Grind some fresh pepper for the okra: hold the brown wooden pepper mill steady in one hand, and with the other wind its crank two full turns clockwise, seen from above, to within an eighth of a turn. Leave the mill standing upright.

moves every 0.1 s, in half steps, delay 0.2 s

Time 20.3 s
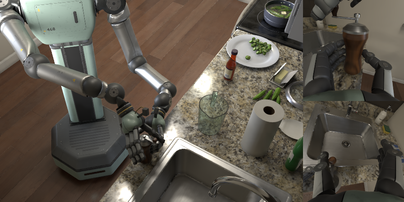C548 R497742410555552435445464425126t500424645i523574647m500574647r477574647e388713494 L493770436469504405405500531039t500529644i523471646m500473646r477473646e480780568

R454498465
R443500482t500500499
R441500497t500499500
R443500512t500498500
R449500525t500498500e433534475
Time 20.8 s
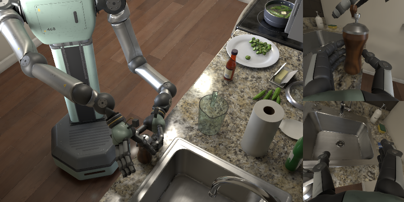C548 R486742401555552434444464425126t500427646i523574647m500574647r477574647e380715489 L493770436469504405405500531038t500529644i523471646m500473646r477472646e480780568

R456500537e439530481
R464500539t500499499
R479500527t500498499
hold
hold
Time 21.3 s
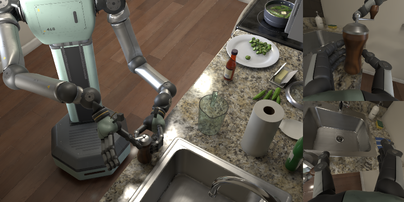C548 R475742408555551434444464425126t500426646i523574647m500574647r477574647e365724484 L493770436468504405405500532038t500529644i523471646m500473646r477473646e481780568

Rt500498499
R498496503
hold
hold
Rt500499499
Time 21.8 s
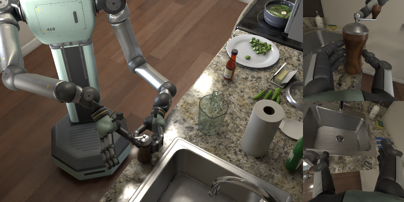C548 R476742409555551434445464425126t500424645i523574647m500574647r477574647e365724484 L493770436469504405405500531038t500529644i523471646m500473646r477473646e480780568

hold
hold
hold
hold
hold
